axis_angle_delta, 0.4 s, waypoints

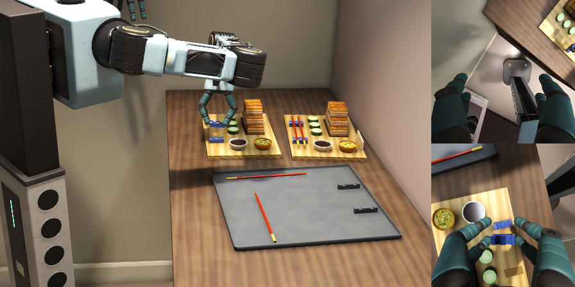R 410 -143 80, -27 -24 -93, -67 74 0, 36, tips 19 -26 131, 19 26 131, -19 28 131, -19 -28 132. L 349 219 335, 0 0 -100, 0 -100 0, 112, tips 19 66 131, 19 -66 131, -19 -66 131, -19 66 131. Base. Camera -676 -1403 789, 59 69 -43, 76 -65 2

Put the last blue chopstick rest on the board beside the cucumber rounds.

right position: 5.5 7.7 -0.9; rotation: 0.02 -0.07 1.00 10.9; gripper: 3.5; thumb: 0.0 0.1 0.0; index: 0.0 0.0 0.0; middle: 0.0 -1.0 -0.2; ring: 0.0 1.1 -0.3
left position: 0.0 0.1 0.0; rotation: -0.94 -0.33 0.01 0.1
base: 0.0 0.0 0.0
